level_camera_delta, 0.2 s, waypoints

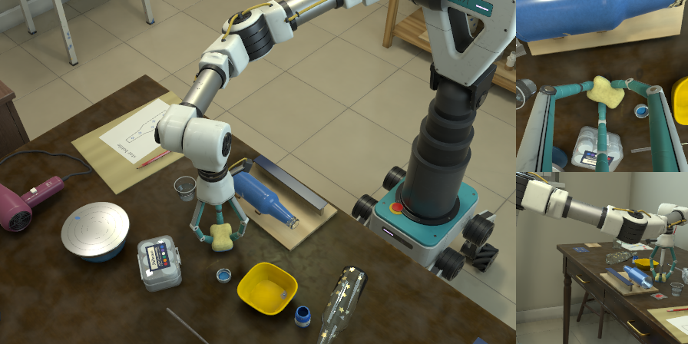R -115 1066 787, 0 100 0, 11 0 -99, 37, tips 0 -23 200, 22 13 200, -22 13 200. Camera 1087, -2 74 67, 100 3 0

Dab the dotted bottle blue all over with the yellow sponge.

R500501500500500500485t500504499i496497499m505497499
